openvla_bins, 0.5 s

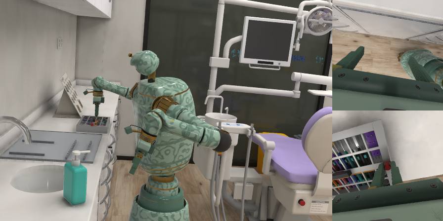R -466 20 2461, -9 98 19, -9 -20 98, 16. L -130 224 1482, -42 89 18, 0 -20 98, 110. Base. Camera 600, 9 -98 -19

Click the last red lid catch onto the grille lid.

127 135 129 128 128 128 1 128 128 128 128 128 128 255 128 128 128
